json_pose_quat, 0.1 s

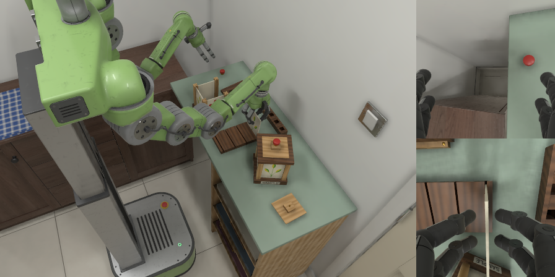R 588 5 98, -5 0 -100, 100 2 -5, 22, tips 18 -19 146, 18 19 146, -18 19 147, -18 -19 146. L 546 467 162, 48 31 -82, 5 -95 -32, 126, tips 18 74 147, 18 -74 147, -18 -74 147, -18 74 147. Base. Camera 45 -779 1188, 23 56 -80, 92 -39 -1
{"right": {"position": [0.588, 0.005, 0.098], "rotation": [0.019, -0.701, -0.713, 0.019], "gripper": 0.022, "thumb": [0.018, -0.019, 0.146], "index": [0.018, 0.019, 0.146], "middle": [-0.018, 0.019, 0.147], "ring": [-0.018, -0.019, 0.146]}, "left": {"position": [0.546, 0.467, 0.162], "rotation": [0.165, -0.954, 0.017, -0.249], "gripper": 0.126, "thumb": [0.018, 0.074, 0.147], "index": [0.018, -0.074, 0.147], "middle": [-0.018, -0.074, 0.147], "ring": [-0.018, 0.074, 0.147]}, "base": [0.000, 0.000, 0.000]}

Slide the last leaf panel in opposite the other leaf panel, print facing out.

{"right": {"position": [0.588, 0.006, 0.088], "rotation": [0.019, -0.700, -0.713, 0.018], "ring": [-0.018, -0.020, 0.146]}, "left": {"rotation": [0.164, -0.954, 0.017, -0.248]}}
